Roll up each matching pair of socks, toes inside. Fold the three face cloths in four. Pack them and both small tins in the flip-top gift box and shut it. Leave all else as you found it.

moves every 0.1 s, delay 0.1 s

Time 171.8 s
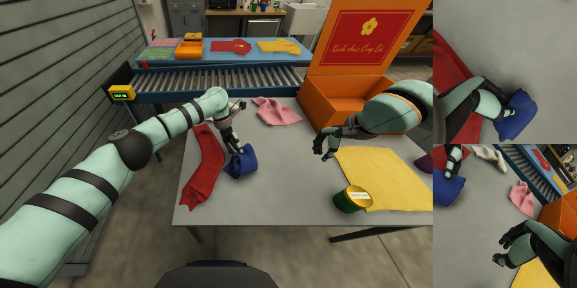C550 R578590313500595469500531595020t513523605i518556605m504556605e624521248 L521609329556540428525408468003t513471605i518456606m502455605e451564297 E500536

L499496498503500502500t500508500i499489499m502491500
L499496498502500501500t500505500i500496499m501496500
L499497498502500501500m501500500
Lt500500501i500501500m500501500
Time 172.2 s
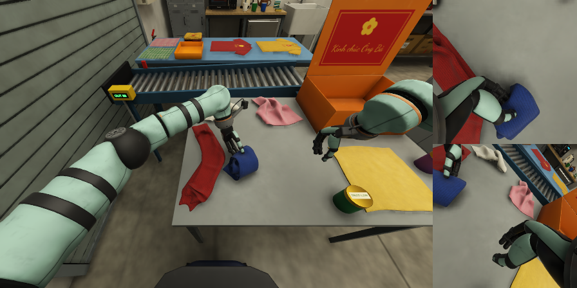C550 R578590313500595469500531595020t513523605i518556605m504556605e624521248 L521608329555544429527410465021t513477604i517443605m504443605e450563297 E500536

Lt500499500
Lt500499500
hold
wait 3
L496495502502500502500
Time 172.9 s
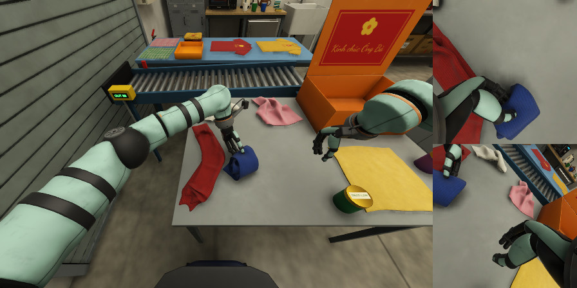C550 R578590313500595469500531595020t513523605i518556605m504556605e624521248 L521608329554546430528411464020t513477605i517444605m504444605e450563297 E500536

L493492506505501504500
L492491508506502504500
L493490508507503505500
L494488506508503506500
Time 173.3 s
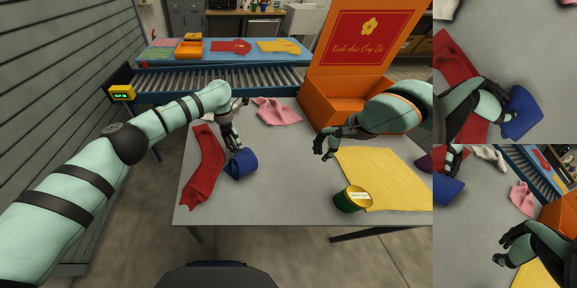C550 R578590313500595469500531595020t513523605i518556605m504556605e624521248 L518606332550553432532415457020t513477605i517444605m504444605e450560298 E500536

L495486504509503506500
L496484504509504506500
L497483503509505506500
L497484501509505506500
